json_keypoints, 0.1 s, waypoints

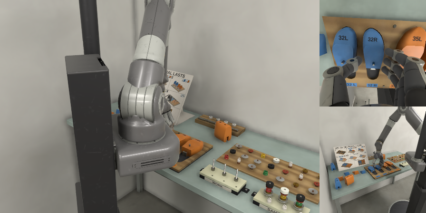R 265 442 61, 1 1 -100, 50 -87 0, 60, tips 0 -42 176, 30 41 178, 0 41 178, -30 39 178. Base. Camera -142 -762 709, 30 87 -38, 95 -32 1
{"arm": {"points": [263.4, 441.2, 181.4, 244.5, 477.0, 61.5, 284.5, 407.4, 61.3], "thumb": [0.0, -42.3, 175.6], "index": [30.3, 41.2, 178.2], "middle": [0.0, 41.3, 178.2], "ring": [-30.3, 39.4, 178.2]}, "base": [0.0, 0.0, 0.000]}

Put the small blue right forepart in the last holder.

{"arm": {"points": [244.1, 461.1, 218.7, 220.9, 495.1, 98.9, 269.3, 429.6, 98.6], "thumb": [0.0, -42.8, 175.5], "index": [30.3, 41.5, 178.2], "middle": [0.0, 41.5, 178.1], "ring": [-30.3, 40.7, 178.2]}}
